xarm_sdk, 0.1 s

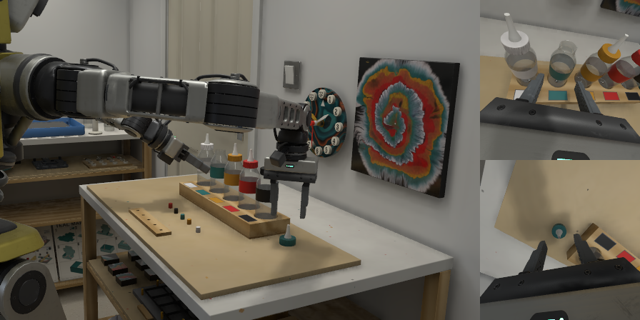R 367 -510 88, 0 1 -100, -28 96 1, 53. L 509 -192 120, 61 -55 -57, -67 -75 0, 61. Base. Camera -697 -956 448, 86 46 -21, 48 -88 3
right.set_servo_cartesian([367.4, -510.4, 88.1, 179.7, -0.1, -163.9])
right.set_gripper_position(408)
left.set_servo_cartesian([509.0, -192.0, 120.5, 180.0, -55.1, -41.8])
left.set_gripper_position(469)
base.move(0.0, 0.0, 0.0)

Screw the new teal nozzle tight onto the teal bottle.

right.set_servo_cartesian([367.8, -509.5, 74.1, 180.0, 0.2, -160.9])
left.set_servo_cartesian([509.0, -191.9, 120.5, 180.0, -55.2, -41.8])
